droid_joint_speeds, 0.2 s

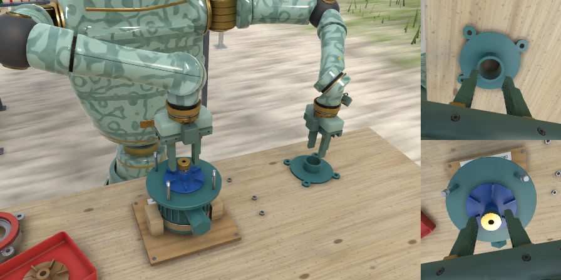R joints 115 11 -107 94 -101 90 -130, 458 -4 194, 0 0 -100, -3 100 0, 42. L joints 102 79 -113 112 107 -84 -32, 400 416 79, 1 0 -100, 100 -1 1, 39. Torso joints 309. Base. Camera 1072 -221 720, -74 34 -58, 39 92 4

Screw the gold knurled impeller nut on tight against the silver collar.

[0.05, -0.01, -0.06, 0.00, 0.08, -0.07, -1.50, 0.62, 0.00, 0.00, 0.00, 0.00, 0.00, 0.00, 0.00, 0.65, 0.000, 0.000, 0.000, 0.00]
